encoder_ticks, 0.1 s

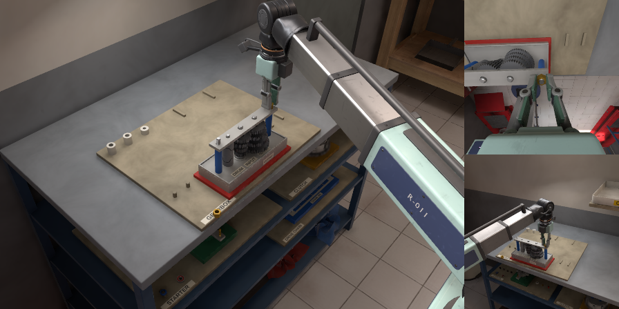R joints 20 100 123 123 0 -100 158, 703 -237 162, 0 0 -100, 4 -100 0, 16. Torso joints 614. Base. Camera 125 540 826, 50 -55 -66, -73 -68 1
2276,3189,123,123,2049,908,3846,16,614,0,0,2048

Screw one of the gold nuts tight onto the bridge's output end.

2276,3189,122,122,2049,908,3922,7,614,0,0,2048
